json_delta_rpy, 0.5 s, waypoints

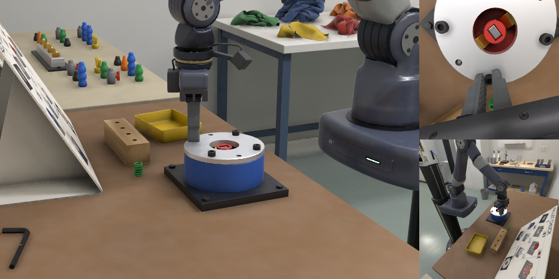R 484 -44 949, 0 0 -100, 49 87 0, 11. Base. Camera 1043 947 1329, -48 -81 -33, -86 51 0

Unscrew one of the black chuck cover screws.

{"arm": {"position": {"x": 0.1, "y": 0.0, "z": -0.9}, "rotation": {"roll": 0.5, "pitch": 0.0, "yaw": -42.0}, "grip": 0.24}, "base": {"forward": 0.2, "left": 0.2, "turn_left": 0.0}}
